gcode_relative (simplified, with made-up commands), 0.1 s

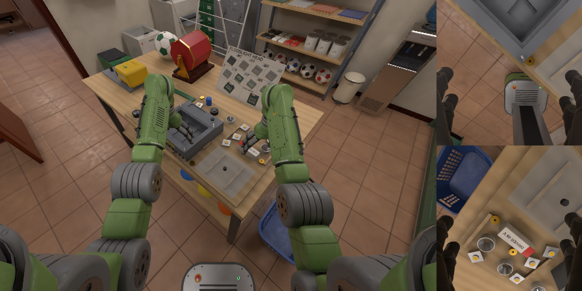R 552 -177 201, 0 0 -100, 0 100 0, 126, tips 18 -74 147, 18 74 147, -18 74 147, -18 -74 147. L 606 190 201, 0 0 -100, 0 -100 0, 126, tips 18 74 147, 18 -74 147, -18 -74 147, -18 74 147. Base. Head 0 52. Camera 109 0 784, 62 0 -79, 0 -100 0

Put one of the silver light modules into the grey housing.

M100 (base) 15.8 26.7 -2.2
